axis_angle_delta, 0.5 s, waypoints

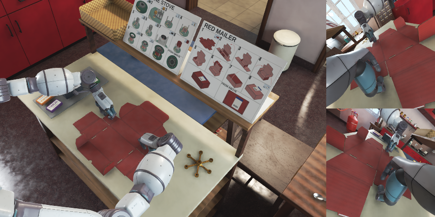R 717 -162 2, 1 15 -99, 7 99 15, 9, tips 24 37 133, 26 78 136, 8 54 93. L 722 164 1, 1 -14 -99, -7 99 -14, 8, tips 24 -37 133, 26 -78 135, 9 -54 93. Base. Camera 181 -788 1302, 47 45 -76, 69 -72 0

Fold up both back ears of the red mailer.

right position: 0.1 2.3 4.4; rotation: 0.99 -0.15 -0.03 3.1; gripper: 0.0; thumb: 0.1 0.2 -0.1; index: 0.0 0.1 -0.1; middle: 0.0 0.0 0.0
left position: -0.1 -2.4 4.3; rotation: -0.99 -0.09 -0.09 3.7; gripper: 0.0; thumb: 0.1 -0.2 0.0; index: 0.0 0.0 0.0; middle: 0.0 0.0 0.0
base: 0.0 0.0 0.0
